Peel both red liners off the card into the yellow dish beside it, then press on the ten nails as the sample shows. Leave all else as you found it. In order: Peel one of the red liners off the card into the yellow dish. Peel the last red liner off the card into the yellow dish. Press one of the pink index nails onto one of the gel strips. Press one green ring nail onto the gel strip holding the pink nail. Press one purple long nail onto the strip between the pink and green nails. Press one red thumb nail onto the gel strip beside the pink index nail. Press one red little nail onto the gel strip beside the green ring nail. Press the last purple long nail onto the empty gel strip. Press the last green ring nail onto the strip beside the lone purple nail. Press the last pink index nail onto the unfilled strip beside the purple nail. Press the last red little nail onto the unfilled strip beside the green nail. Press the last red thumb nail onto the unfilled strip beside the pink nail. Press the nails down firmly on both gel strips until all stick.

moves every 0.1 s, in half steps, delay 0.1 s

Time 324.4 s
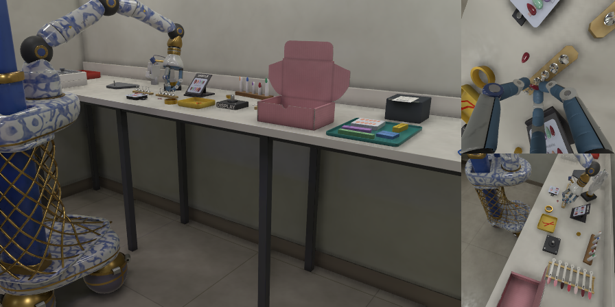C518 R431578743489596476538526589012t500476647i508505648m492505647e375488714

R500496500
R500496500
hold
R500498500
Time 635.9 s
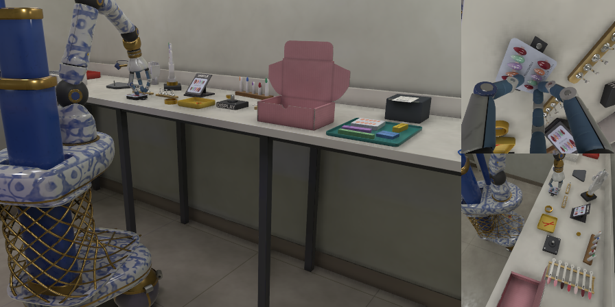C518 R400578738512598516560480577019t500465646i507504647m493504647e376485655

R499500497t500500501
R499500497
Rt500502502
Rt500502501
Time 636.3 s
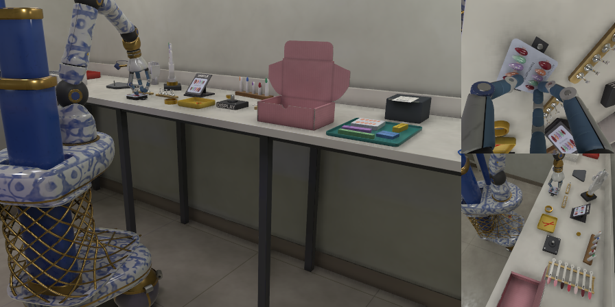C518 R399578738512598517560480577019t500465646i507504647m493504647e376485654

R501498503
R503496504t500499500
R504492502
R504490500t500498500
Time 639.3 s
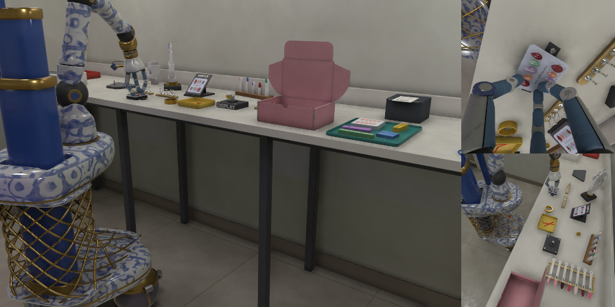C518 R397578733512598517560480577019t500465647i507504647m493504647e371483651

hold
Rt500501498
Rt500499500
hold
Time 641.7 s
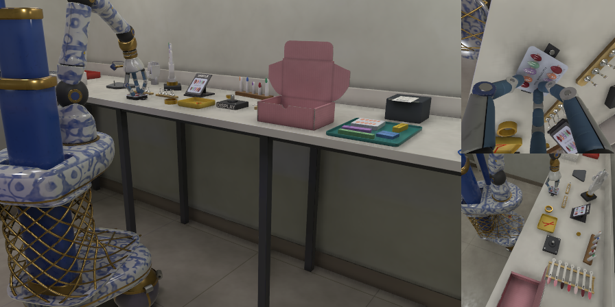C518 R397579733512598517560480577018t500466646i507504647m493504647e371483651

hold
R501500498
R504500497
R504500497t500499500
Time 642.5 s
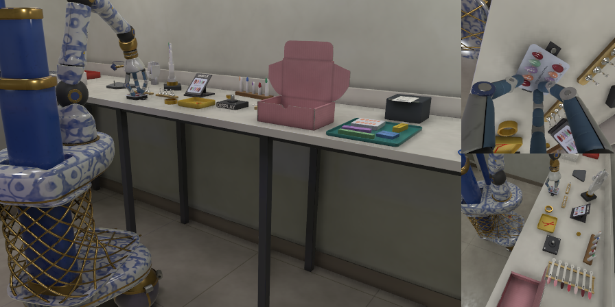C518 R397579733512598517560480577019t500465646i507504647m493504647e371483651

R501498498t500500501
R497496496t500501500
R496494495t500501500
R497490494t500499500
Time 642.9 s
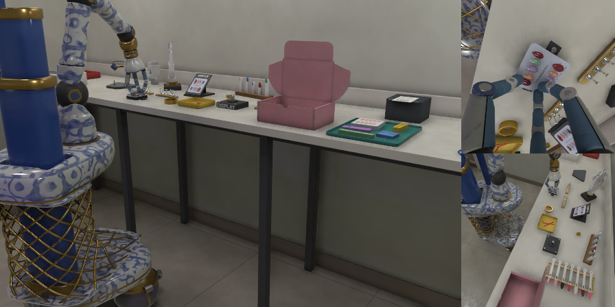C518 R397578732512598517560480577019t500465647i507504647m493504647e370483650

R502490492t500499500
R507492490
R511494492
R508498493
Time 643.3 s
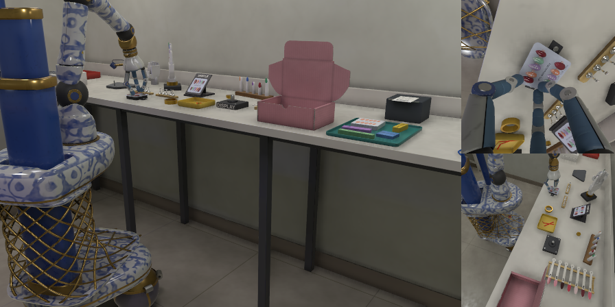C518 R398576730512598517560480577019t500464647i507504647m493504647e368482648

R506500497
R504500497
hold
hold
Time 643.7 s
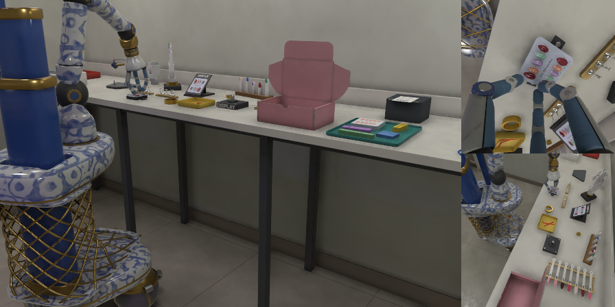C518 R399576729512598517560480577019t500464647i507504647m493504647e367482648

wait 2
R500496504
R502494510
R505498516
R507504522
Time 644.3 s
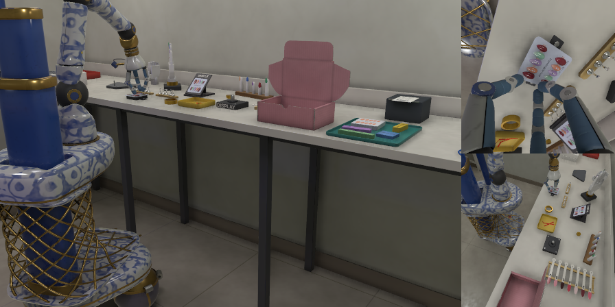C518 R399576731512598517560480577019t500464647i507504647m493504647e369483649

R505508516
R503508508
R501506503
R500506500
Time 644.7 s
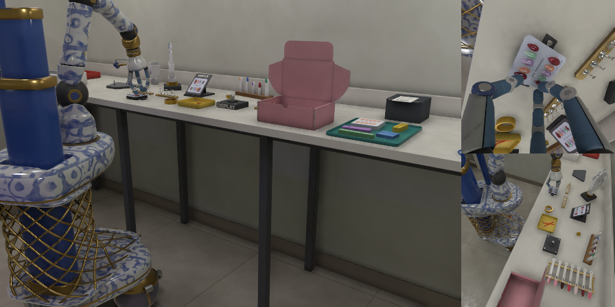C518 R400577734512598517560480577019t500464647i507504647m493504647e372483651

hold
R500502500
hold
R500504500t500501500
hold
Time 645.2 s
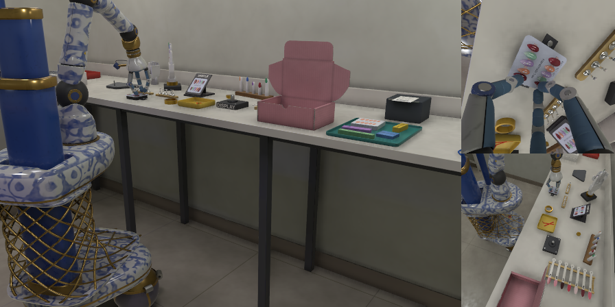C518 R400578734512598516560480577018t500465646i507504647m493504647e372483652

hold
Rt500500501
hold
Rt500499501
hold
R501502503t500498501
R503496504t500498500
R505492507t500497500
R511494513t500499499
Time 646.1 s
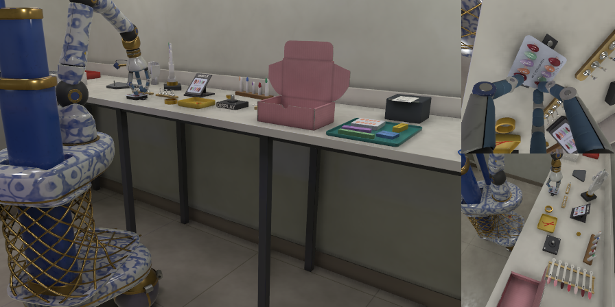C518 R400577734511598516560480577019t500464647i507504647m493504647e373483652

R517500520
R514508516t500501500
R507510508
R502508501
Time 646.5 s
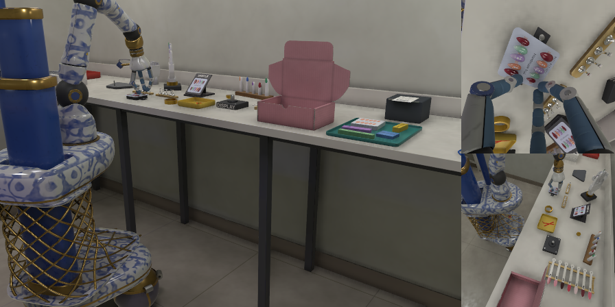C518 R403578737512598516560480577020t500463646i507504647m493504647e376485654

R499504497
hold
Rt500501500
R498500499
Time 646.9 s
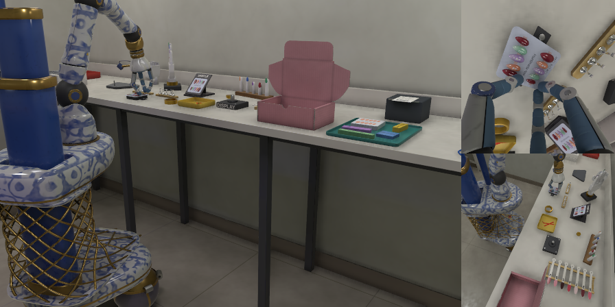C518 R403578737512598517560480577019t500464647i507504647m493504647e376485654

hold
R498498499t500499500
Rt500499500
hold
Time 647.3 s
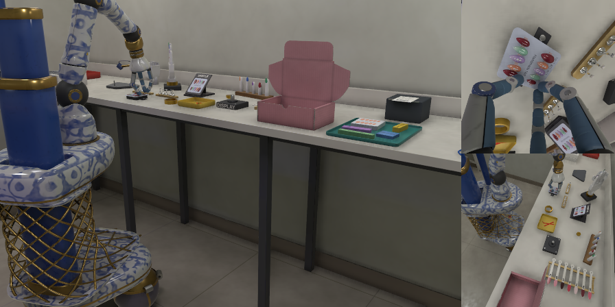C518 R403578737512598517560480577019t500464647i507504647m493504647e375484654

hold
hold
hold
R497494496
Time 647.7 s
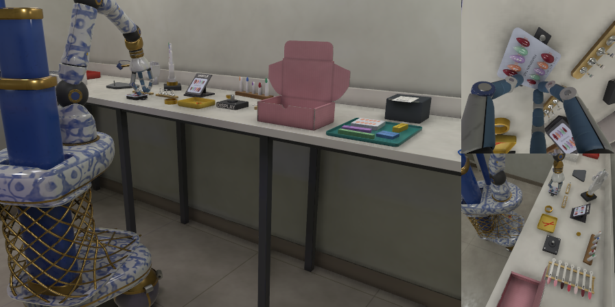C518 R403578737512598517560480577019t500464647i507504647m493504647e376484654

R493488492
R489492487
R489500487
R493504492
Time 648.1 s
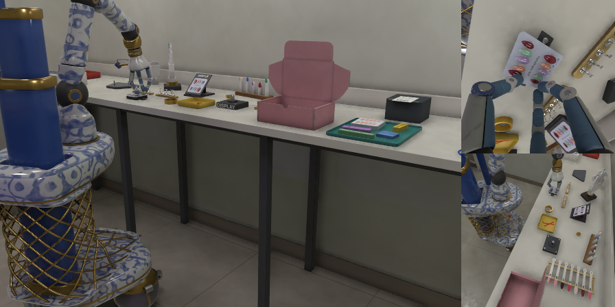C518 R401577735512598517560480577019t500464647i507504647m493504647e373484652

R496504498
R500504500
Rt500501500
hold
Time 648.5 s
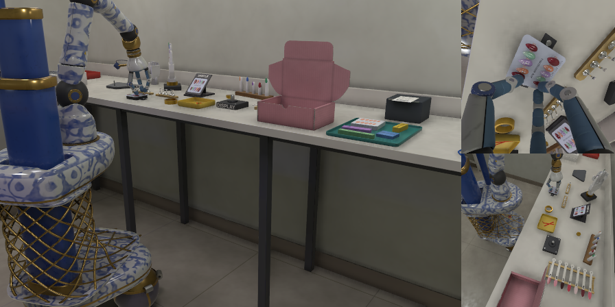C518 R400578734512598516560480577019t500465646i507504647m493504647e373483652

R500504500
hold
Rt500500501
hold
Rt500499501
hold
Rt500498501
Rt500497501
hold
Rt500496500
R500502500
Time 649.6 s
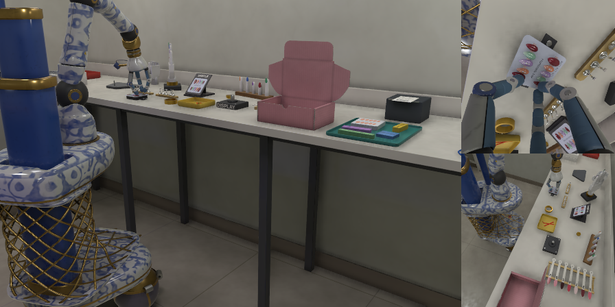C518 R400577734511598516560480577018t500465647i507504647m493504647e373483652

R498498499t500496500
R497498496
R496498495t500499500
R497500496t500502500
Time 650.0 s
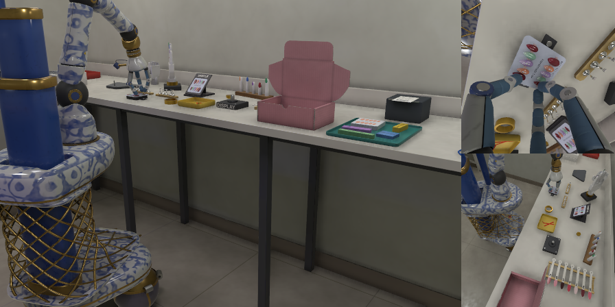C518 R400577734512598517560480577021t500462646i507504647m493504647e371483651

R498502499
hold
R500502500t500501500
Rt500502500
